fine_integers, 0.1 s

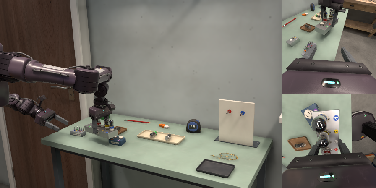R 450 -333 913, 2 13 -99, -98 19 0, 59. L 380 -141 924, 25 -86 -44, -96 -28 0, 84. Camera -727 -1313 1489, 82 51 -26, 52 -85 -5
44952,-33301,91342,-19325,23413,1350,5945,37992,-14058,92420,17867,-13316,11166,8400

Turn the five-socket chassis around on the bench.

44145,-31423,91260,-20900,22101,1479,4946,38012,-14052,92468,17868,-13318,11174,8400
